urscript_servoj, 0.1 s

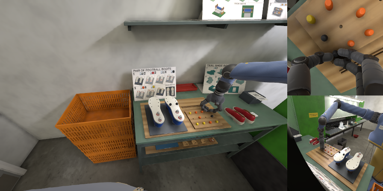R joints 110 35 -126 93 -65 15 64, 832 -272 31, -1 0 -100, 14 99 0, 6, tips 0 -17 158, 15 16 161, -15 7 158. Torso joints 662. Base. Camera 137 25 638, 72 29 -64, 37 -93 -1
servoj([1.9145, 0.6096, -2.2015, 1.6290, -1.1282, 0.2549, 1.1246])
rq_move(245)
set_thumb([0.000, -0.017, 0.158])
set_index([0.015, 0.016, 0.161])
set_middle([-0.015, 0.007, 0.158])
set_torso([0.662])
set_base([0.000, 0.000, 0.0000])

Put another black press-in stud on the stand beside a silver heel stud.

servoj([1.9447, 0.6114, -2.1940, 1.6407, -1.1504, 0.2746, 1.1292])
rq_move(255)
set_thumb([0.000, -0.012, 0.156])
set_index([0.015, 0.010, 0.158])
